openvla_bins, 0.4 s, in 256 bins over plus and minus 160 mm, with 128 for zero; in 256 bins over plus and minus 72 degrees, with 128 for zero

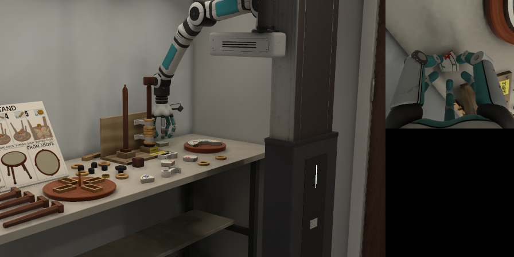R -145 29 2439, -1 98 17, -45 15 -88, 52, tips 0 -34 146, 33 -11 146, 20 28 146, -20 27 147, -33 -10 147. Camera 1260, 1 -98 -17

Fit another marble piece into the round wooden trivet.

128 131 129 128 128 128 85 128 128 128 128 128 128 128 128 128 128 128 128 128 128 128
